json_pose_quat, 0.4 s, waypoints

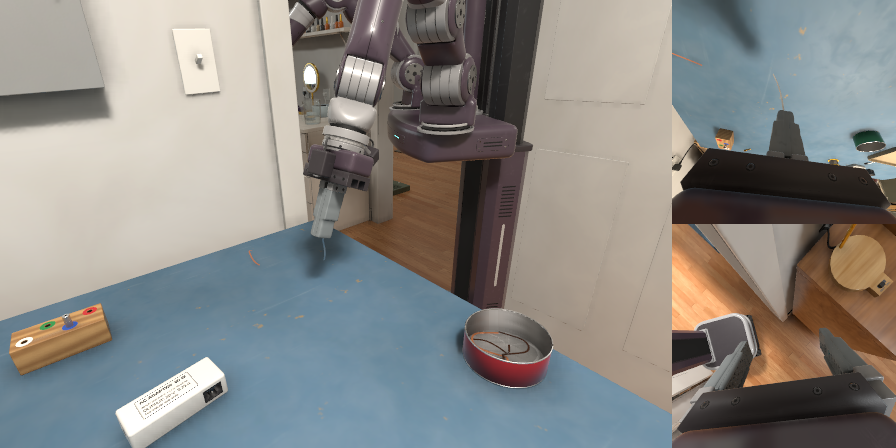R 513 -74 940, 5 42 -91, 100 -8 2, 94. L 363 556 905, 31 27 -91, -66 75 0, 0. Base. Camera 355 1081 1148, -2 -91 -41, -100 5 -5
{"right": {"position": [0.513, -0.074, 0.940], "rotation": [0.138, -0.716, -0.664, -0.166], "gripper": 0.094}, "left": {"position": [0.363, 0.556, 0.905], "rotation": [0.197, -0.344, 0.915, 0.072], "gripper": 0.000}, "base": [0.000, 0.000, 0.000]}

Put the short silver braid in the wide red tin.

{"right": {"rotation": [0.137, -0.716, -0.664, -0.165]}, "left": {"position": [0.240, 0.638, 0.911], "rotation": [0.195, -0.399, 0.892, 0.083], "gripper": 0.001}}
